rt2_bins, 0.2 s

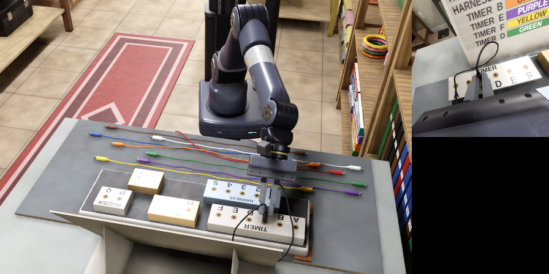R 771 46 220, 69 -16 -70, -22 -98 1, 10. Base. Camera 1468 -109 1022, -77 2 -64, 2 100 1

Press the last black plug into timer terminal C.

0 128 128 126 128 128 128 255 128 128 128
